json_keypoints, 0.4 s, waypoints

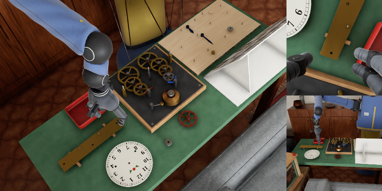R 797 -475 923, -3 -2 -100, -81 -58 4, 71, tips 0 -49 177, 15 44 178, -15 44 178. Camera 1396 -490 1929, -52 13 -84, 39 91 -10
{"arm": {"points": [800.9, -472.5, 1043.0, 833.7, -447.9, 921.3, 760.0, -501.1, 924.7], "thumb": [0.0, -49.4, 177.1], "index": [15.2, 44.0, 178.3], "middle": [-15.2, 44.0, 178.4]}}

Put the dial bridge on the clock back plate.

{"arm": {"points": [827.3, -556.0, 1014.2, 863.5, -542.5, 892.8, 783.3, -572.7, 895.8], "thumb": [0.0, -46.5, 176.4], "index": [15.2, 43.7, 177.8], "middle": [-15.2, 43.5, 177.9]}}
